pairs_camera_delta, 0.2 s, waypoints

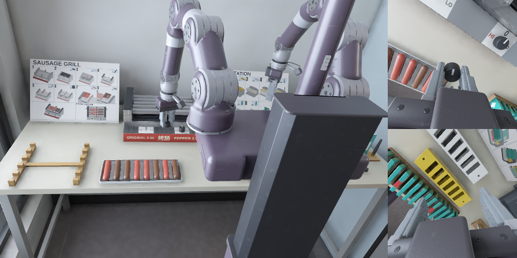R 349 -161 1275, -10 84 54, 38 -47 80, 94. L -118 -27 1224, -11 83 54, 87 -18 45, 29. Base. Camera 1610, 10 -84 -53

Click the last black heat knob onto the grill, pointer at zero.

R: position x=-1 y=+0 z=+0 rotation rx=+0.0 ry=+0.0 rz=+0.0 | L: position x=-40 y=-35 z=+14 rotation rx=-0.9 ry=+7.3 rz=+4.8 grip=-10 | base forward=+0 left=+0 turn_left=+0.0
